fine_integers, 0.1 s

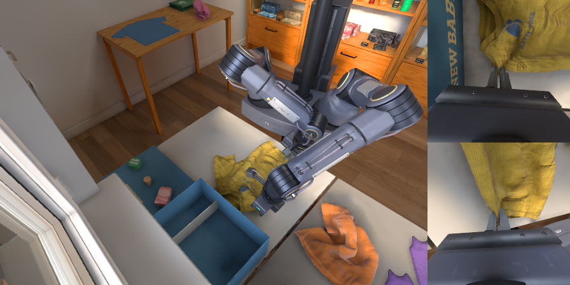R 309 74 32, -6 -27 -96, -22 -94 27, 4. L 553 74 35, -6 -26 -96, -97 23 0, 5. Base. Camera 977 216 814, -55 -41 -72, -54 84 -6
30864,7449,3185,28486,-3260,-454,403,55344,7395,3463,18143,-22836,2459,493,0,0,0

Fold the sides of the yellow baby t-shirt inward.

31001,8050,2644,28550,-3281,-432,161,55430,7960,2976,18171,-22936,2456,311,0,1,0
